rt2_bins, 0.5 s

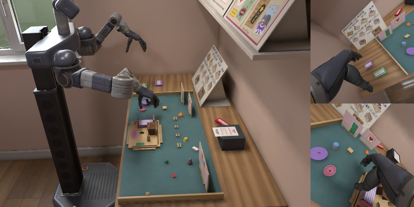R 437 -38 891, -1 0 -100, 99 13 -1, 66, tips 15 6 124, 24 87 126, 7 88 126, -10 40 66, -21 40 59. L 367 368 1090, 0 0 -100, -100 0 0, 96, tips 15 12 123, 21 -106 124, 4 -106 125, -13 -107 122, -28 -104 102. Base. Camera 479 -1437 1697, 0 87 -49, 100 -2 -4

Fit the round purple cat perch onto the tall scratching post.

0 120 216 116 127 128 144 79 128 128 128 128 128 128 128 128 128 128 128 128 128 128 128 128 128 128 128 128 128 0 128 128 128 128 128 128 128 128 128 128 128 128 128 128 128 128 128 128
